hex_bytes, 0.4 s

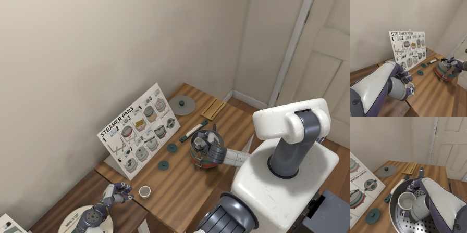R 97 1129 794, -53 77 35, 56 1 83, 48, tips 15 14 124, 24 76 125, 6 77 125, -10 42 56, -22 42 51. L -209 1032 481, 70 65 31, 41 0 -91, 16, tips 15 -31 124, 21 -62 125, 4 -62 125, -12 -63 122, -28 -65 110. Base. Camera 1233, -2 76 65, 100 3 0

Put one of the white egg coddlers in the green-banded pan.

7D18108358007C3801A7B800800800800800800800800800800800800800800800800800800800800800D4B800800800800800800800800800800800800800800800800800800
